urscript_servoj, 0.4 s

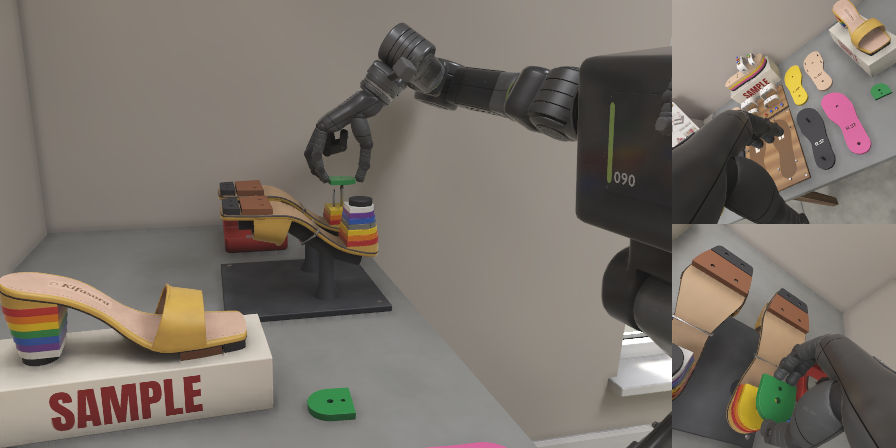R joints 125 84 -101 136 70 -86 68, 393 -336 173, 0 0 -100, 96 -28 0, 44, tips 15 15 124, 24 72 125, 6 76 125, -10 41 60, -21 40 55. L joints 120 71 -59 133 100 -107 63, 325 264 316, 0 0 -100, -100 0 0, 96, tips 15 12 123, 21 -106 124, 4 -106 125, -13 -107 122, -28 -104 102. Torso joints 215. Base. Camera 708 534 343, -32 -91 -27, -94 33 1
servoj([2.1833, 1.4652, -1.7630, 2.3729, 1.2227, -1.4952, 1.1811]) # right
rq_move(138) # right
set_thumb([0.015, 0.015, 0.124]) # right
set_index([0.024, 0.072, 0.125]) # right
set_middle([0.006, 0.076, 0.125]) # right
set_ring([-0.010, 0.041, 0.060]) # right
set_little([-0.021, 0.040, 0.055]) # right
servoj([2.1028, 1.2348, -1.0278, 2.3229, 1.7412, -1.8591, 1.0929]) # left
rq_move(0) # left
set_thumb([0.015, 0.012, 0.123]) # left
set_index([0.021, -0.106, 0.124]) # left
set_middle([0.004, -0.106, 0.125]) # left
set_ring([-0.013, -0.107, 0.122]) # left
set_little([-0.028, -0.104, 0.102]) # left
set_torso([0.215])
set_base([0.000, 0.000, 0.0000])

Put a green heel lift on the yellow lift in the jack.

servoj([2.1648, 1.4733, -1.7728, 2.3793, 1.2006, -1.4771, 1.1834]) # right
rq_move(177) # right
set_thumb([0.015, 0.021, 0.124]) # right
set_index([0.024, 0.069, 0.125]) # right
set_middle([0.007, 0.073, 0.125]) # right
set_ring([-0.010, 0.041, 0.061]) # right
set_little([-0.021, 0.040, 0.054]) # right
